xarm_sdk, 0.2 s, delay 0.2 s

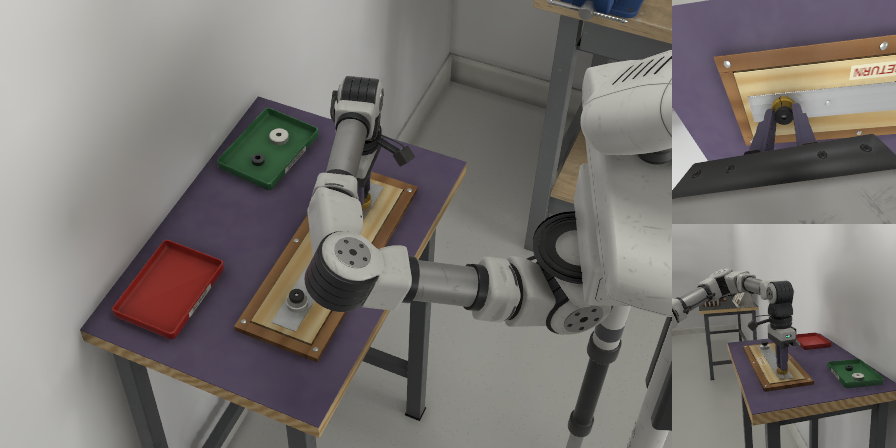R 568 -291 44, 0 0 -100, 26 97 0, 24. Base. Camera 492 1043 1496, 6 -65 -75, -100 -6 -3
arm.set_servo_cartesian([567.7, -291.5, 44.4, -180.0, 0.3, 164.9])
arm.set_gripper_position(184)
base.move(0.0, 0.0, 0.0)

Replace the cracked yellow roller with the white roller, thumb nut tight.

arm.set_servo_cartesian([567.6, -291.1, 44.4, -179.3, 0.1, 218.3])
arm.set_gripper_position(96)
